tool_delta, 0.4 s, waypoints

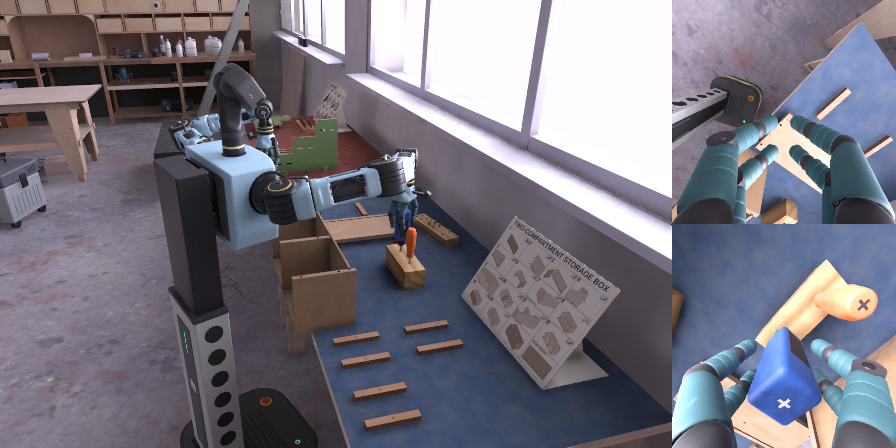R 221 703 1490, 0 100 0, -55 0 -83, 55, tips 19 -35 131, 19 36 131, -19 36 131, -19 -36 131. L -266 618 1807, 1 100 -1, 56 0 83, 12, tips 19 14 131, 19 -14 131, -19 -14 132, -19 14 131. Base. Camera 1735, 0 43 90, 100 1 0

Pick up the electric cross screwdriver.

R500501531500500500499t500500500i500500500m500500500r500500500 L500500500500500500501t500500500i500500501m500500500r500501500 B500500500
